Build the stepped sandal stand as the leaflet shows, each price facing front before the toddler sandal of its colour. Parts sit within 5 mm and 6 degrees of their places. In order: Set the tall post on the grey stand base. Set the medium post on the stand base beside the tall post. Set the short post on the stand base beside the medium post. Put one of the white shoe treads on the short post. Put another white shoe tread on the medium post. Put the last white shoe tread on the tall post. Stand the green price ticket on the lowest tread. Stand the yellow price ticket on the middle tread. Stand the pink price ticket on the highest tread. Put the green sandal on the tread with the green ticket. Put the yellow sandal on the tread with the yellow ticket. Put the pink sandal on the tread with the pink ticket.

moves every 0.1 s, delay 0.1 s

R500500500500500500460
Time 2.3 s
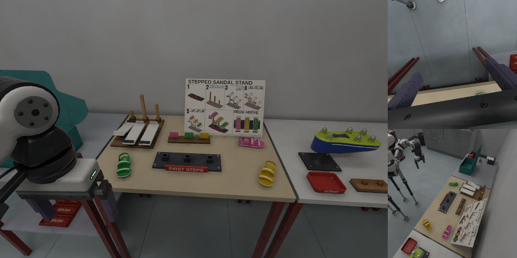C534 R445583303500600500400500501110e417554222

R500500504500496500460
R501501509499491500460
R503502514499486500460
R504503517499483500460
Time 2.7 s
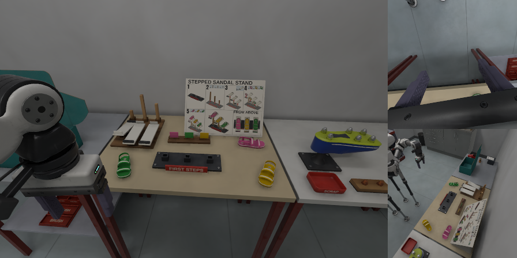C534 R445583306500600500400500492079e417552223

R503502519499481500469
R503502519499481500500e500490518
R503502519499481500500e496498521
R503502519499481499500e497498521
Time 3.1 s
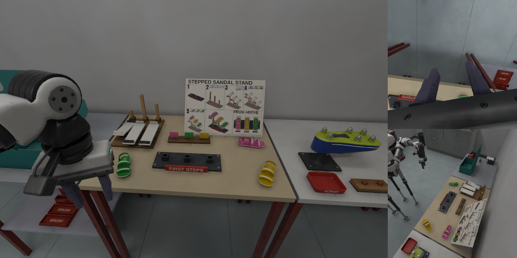C534 R447584314500600498406500465040e418546230

R504503519499481499500e497500521
R504503519499481500500e496504523
R503502519499481499500e498500520
R503502519500481499500e499499518
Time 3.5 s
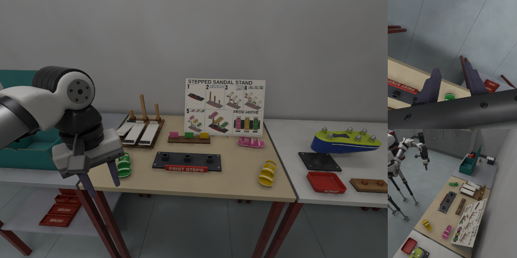C534 R448585322502600496420500439040e416547240

R503502519500481500500e497505521
R504503520499482499500e498504521
R504503520499481499500e502497518
R504502519500481499500e504493515
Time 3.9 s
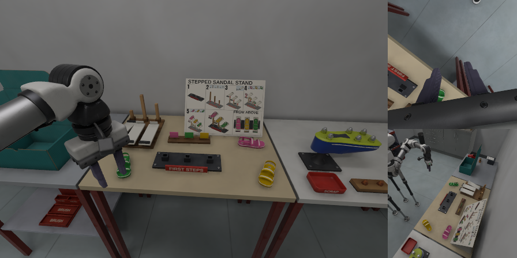C534 R450587331505600496441500420040e416547249

R503502519500481499500e501500516
R503502519500481499500e498508520
R504503520499481499500e499506518
R504502520500482499500
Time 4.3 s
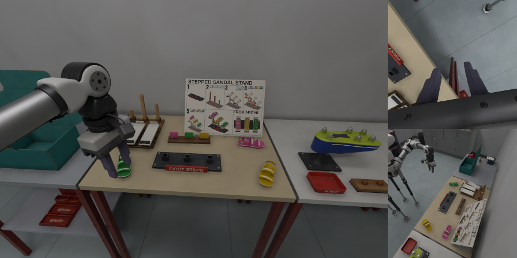C534 R451588339507600497466500406040e416548256

R503502519500482499500
R503502519500481499500
R504502520500481499500
R504502520500481499500e501505516
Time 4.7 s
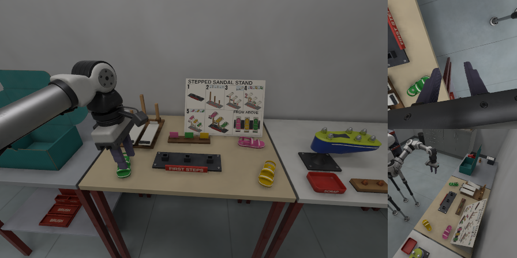C534 R453589347509600499494499400040e418546263

R504502520501481499500e499510516
R503503520501481499500
R503503520500481499500
R503502520500481499500e504500513
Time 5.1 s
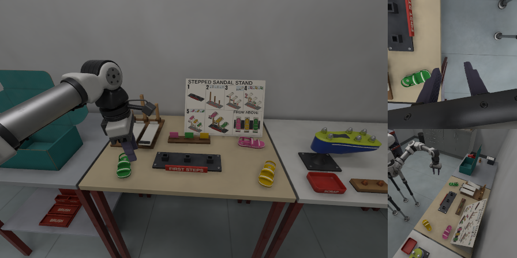C534 R454590356511599502523500403040e419548270

R503502520501481499500e501510515
R503503520501481499500e501510515
R503503520501481499500
R503502520501481499500
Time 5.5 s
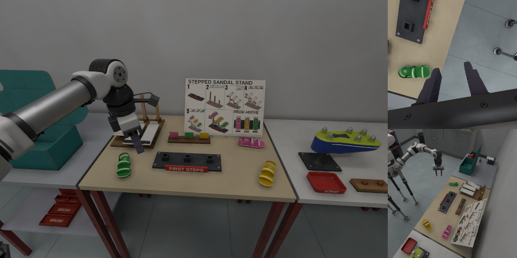C534 R456591365512599506550500413040e420550276

R504502520501482499500
R503502520501482499500e503507514
R503502520501481499500e502512515
R502503520501481499500
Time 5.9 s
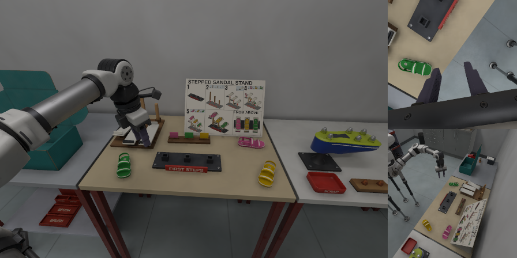C534 R457592374511599511572500431040e422550282

R503503520501481500500
R503502520502481500500
R502502520502481500500
R502502520501481499500
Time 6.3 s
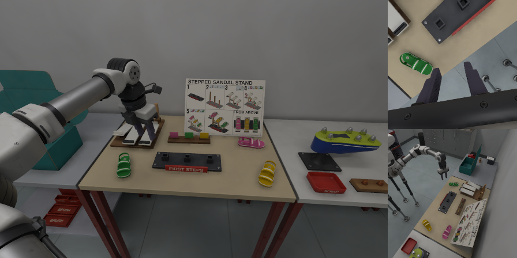C534 R458593382508599515589500454040e425550288

R503502520501481499500
R503502520502481500500e507506516
R502502519502483500500e506510516
R502503516501485500500e507505513
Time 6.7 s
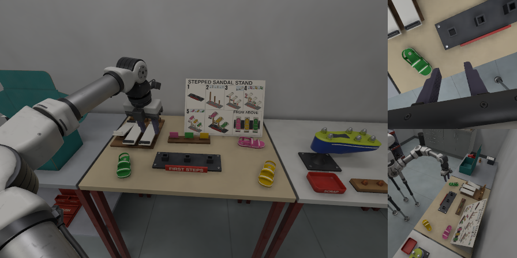C534 R459594391504598519598500481040e428551294

R501501510501490500500
R501499504
hold
hold
B501500500
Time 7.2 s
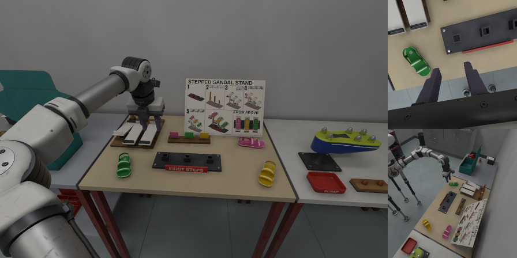C534 R460594395502598520600500493040e431552298

B506502500
B516507500
B527511500
B537515500
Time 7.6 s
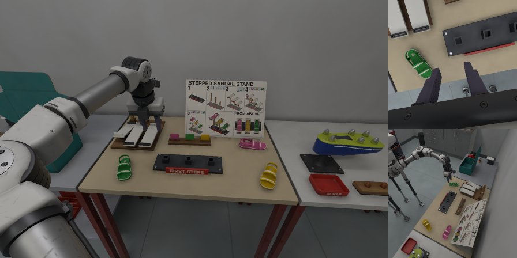C533 R460594395502598521600500492040e431552297

B545518500
B551521500
R499501501 B556523500
B560524500
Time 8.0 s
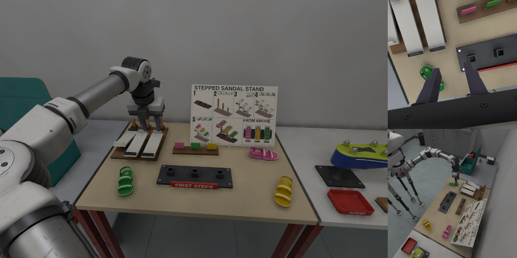C534 R460594395502598520600500492040e432552295

B562525500
B561525500
B557524500
B553521500
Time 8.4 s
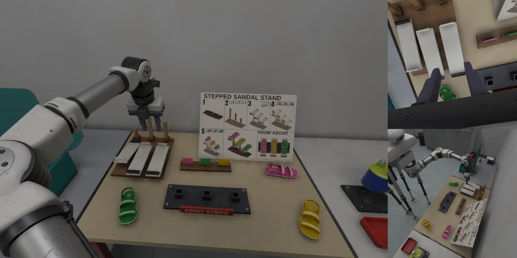C534 R460594395502598520600500492040e432552295

B547519500
B539516500
B530512500
B520508500
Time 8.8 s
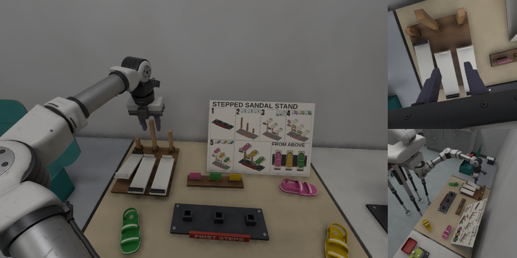C534 R460594395502598520600500492040e431552296

R501499499 B510504500
hold
hold
hold
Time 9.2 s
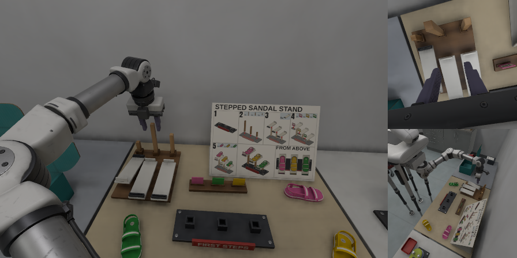C534 R460594395502598520600500492040e431552298

hold
hold
hold
R498500511
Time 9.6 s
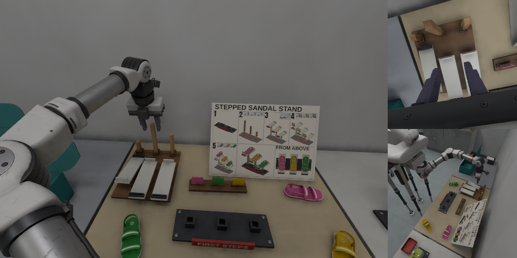C534 R460594395502598520600500492040e431552298

R495500524
R493500534
R492500538
R493500535
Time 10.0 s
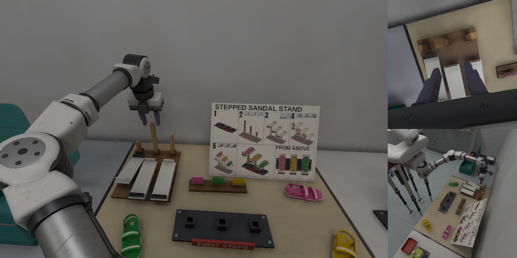C534 R457594405502598520600499492040e436553305

R495500528
R497500516
hold
hold
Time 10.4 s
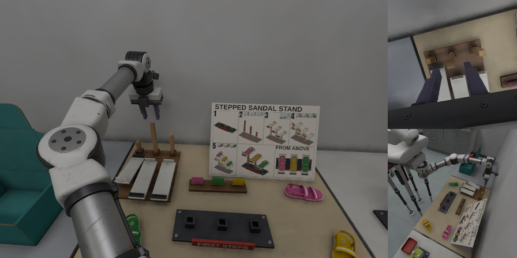C534 R455594415502598520600499492040e445555315

hold
R499510498
R497522497
R497530500499500500500
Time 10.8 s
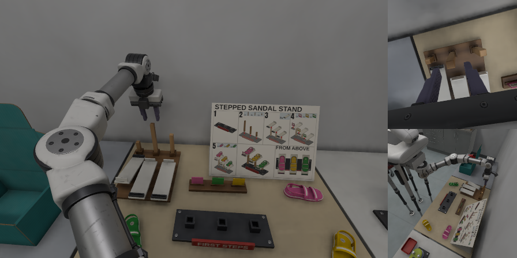C534 R455597415502598520600500493040e444556315

R498531503
R501526504
R500519503
R500509502
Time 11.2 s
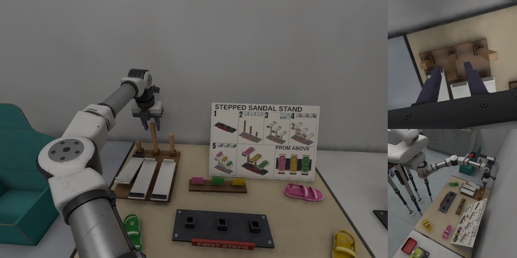C534 R454609415502598519600500492040e442562315

R500503500
hold
hold
R500500500500500500460
hold
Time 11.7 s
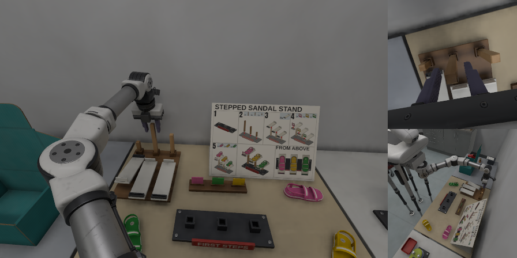C534 R454611416502598519600500492040e442563315

hold
hold
hold
hold
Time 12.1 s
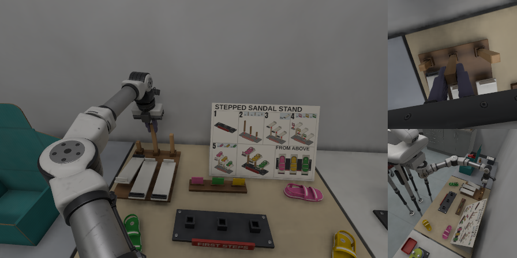C534 R454611416502598519600500492015e442563315

R500498500
R500488500
R500476499
R502469495
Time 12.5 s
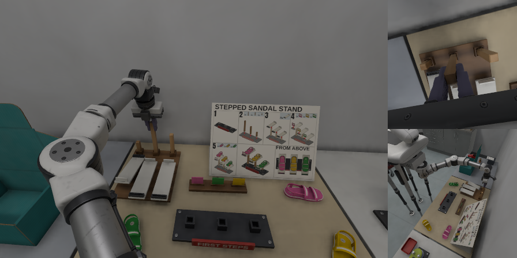C534 R454607416502598519600500493015e443562315

R506467488
R512472475
R517478463
R520487455
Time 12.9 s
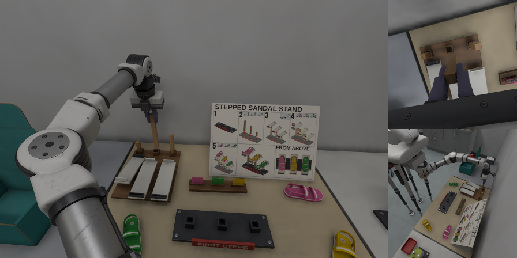C534 R458594408501598520600500493015e441555311

R522494453
R523499452499501500500e478498470
R523501452e478507473
R522502452e481505475
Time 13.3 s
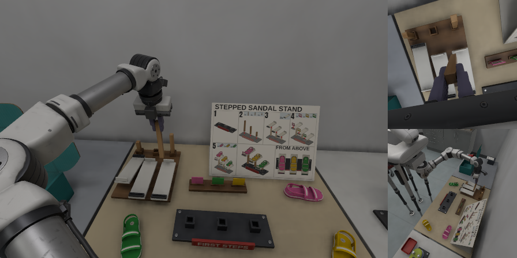C534 R468592388501598520600501492015e430550297

R522503452
R522503452
R523502453
R523502453
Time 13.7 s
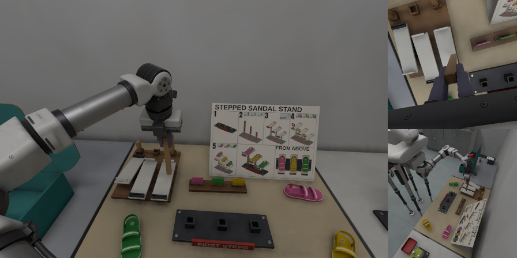C534 R478593365501598520600500492015e422550283

R522502452
R522503452e492506484
R522504453e491516491
R521507455500500500500e494511492
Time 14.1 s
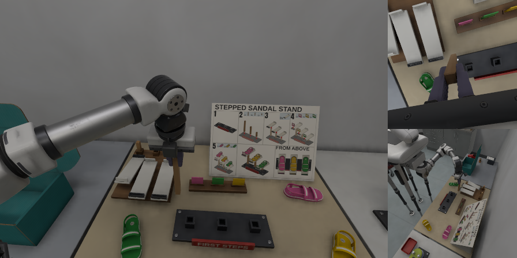C534 R487594347501598520600500492015e420549276

R519509459
R515513470
R509515482
R504510492
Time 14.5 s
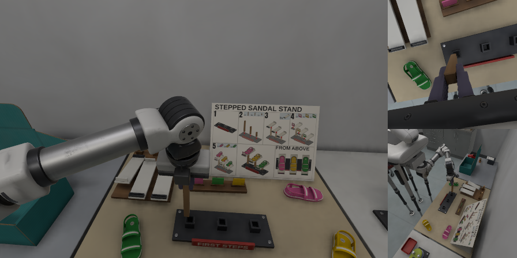C534 R494598332501598520600501492015e418552273

R501503498
hold
hold
R502507505499499500500
R503513508499499499500
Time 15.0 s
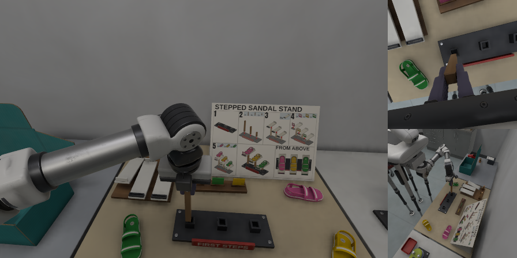C534 R495600331502598520600500492015e417553272

R502515506
R501513502
R500511500
R500511499
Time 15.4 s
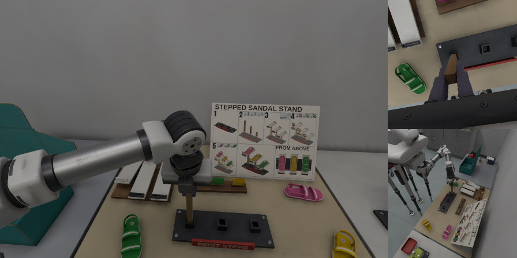C534 R495606333502598519600499493015e417555275

R500510500
R500508500
R500507500
R500506500
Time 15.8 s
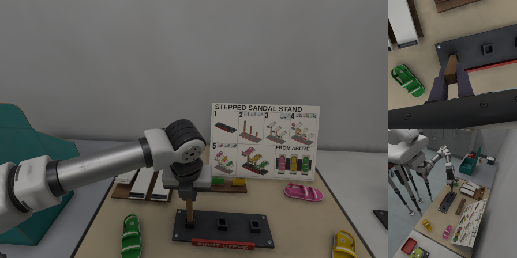C534 R495610333502598519600499493015e417556275

hold
R500505500
hold
hold
R500500501
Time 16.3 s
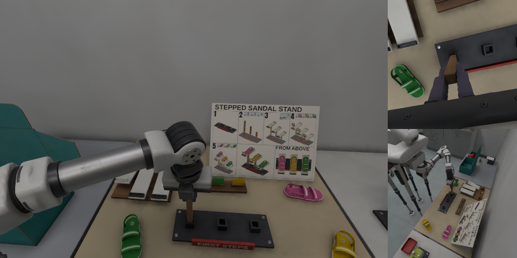C534 R495611334502598519600500493015e417557275

hold
hold
hold
R500500500500500500525
hold
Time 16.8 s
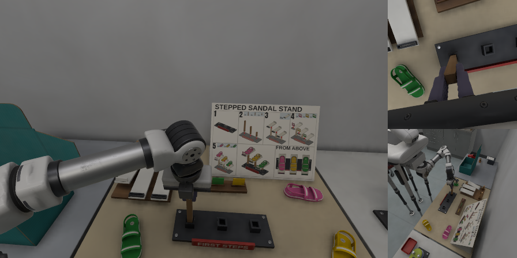C534 R495611334502598519600499493015e417557275

hold
hold
hold
hold
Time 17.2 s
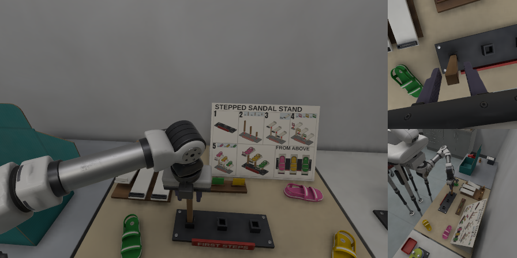C534 R495611334502598519600499493040e417557275

hold
R500494499
R500484499
R500476501
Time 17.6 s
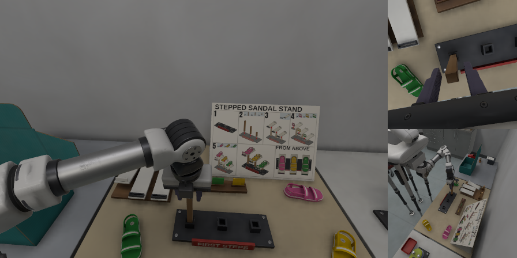C534 R495609333502598519600499493040e417556275

R499472503
R496475515
R492481530
R488491542
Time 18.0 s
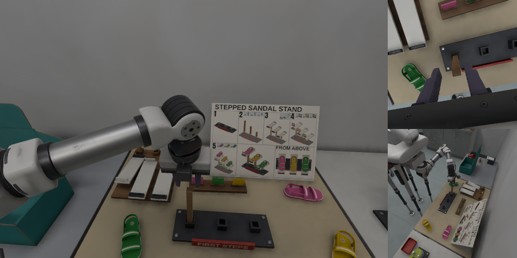C534 R494598338502598519600499492040e418552275

R487500547
R487505548
R487508548
R486509548
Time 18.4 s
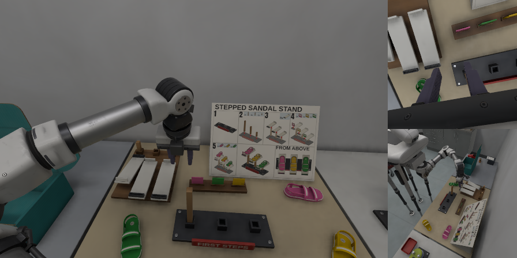C534 R489598358502598518600499493040e422553284

R486510549
R486510549
R487510549
R487510549
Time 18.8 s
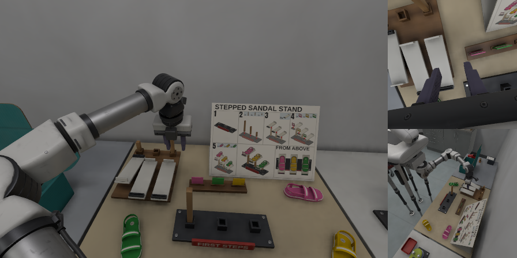C534 R482602378502598518600499493040e426556295

R487510548
R486510548
R487510547
R488509542
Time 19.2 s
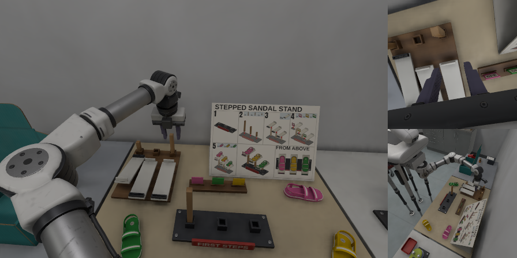C534 R476606399502598518600500493040e434560306

R491508535
R494505522
hold
R499500501501499500500
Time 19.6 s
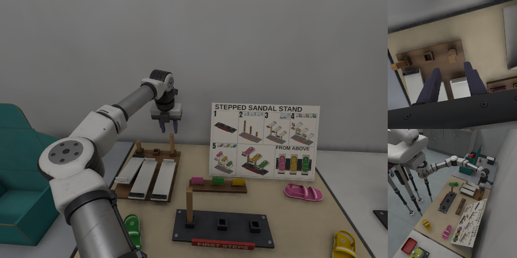C534 R473608411502598518600500493040e442563315

hold
hold
R501507502501501500500
R502517505
